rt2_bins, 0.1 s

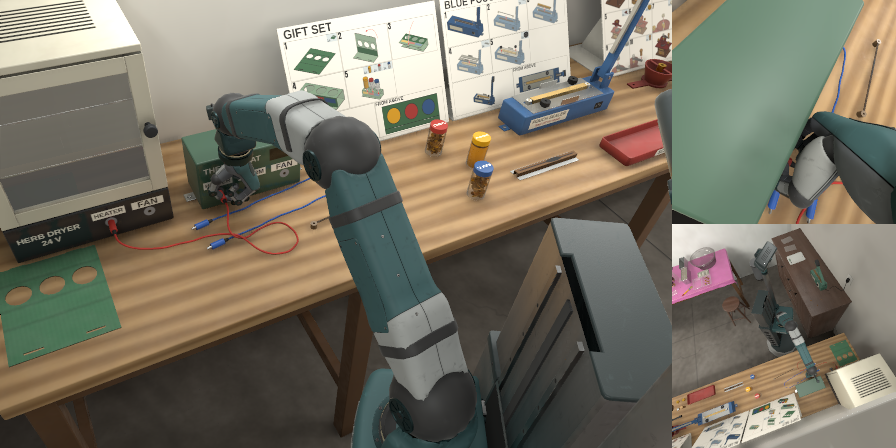R 450 -477 32, 60 15 -78, -73 -30 -62, 0, tips 16 35 105, 19 56 108, 7 45 63. Base. Camera 208 396 858, 0 -71 -70, -100 -6 6

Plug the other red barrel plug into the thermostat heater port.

0 129 127 128 128 128 128 255 128 128 128 128 128 128 128 128 128 128 128 128
